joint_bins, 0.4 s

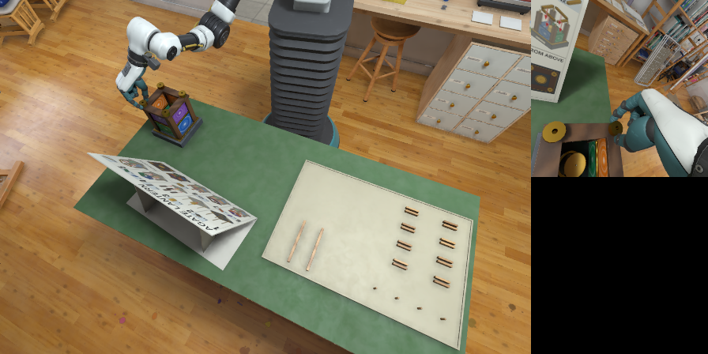R joints 39 28 81 3 -88 34, 569 -494 173, 1 0 -100, 73 -69 1, 5, tips 4 31 125, 26 57 126, 7 45 70, -10 41 62, -21 40 56. Torso joints 352. Base. Camera 1091 93 823, -45 -14 -88, -23 97 -4

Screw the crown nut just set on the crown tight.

128 128 128 128 128 128 0 131 129 127 126 128 128 128 128 128 128 128 128 128 128 128 128 128 128 128
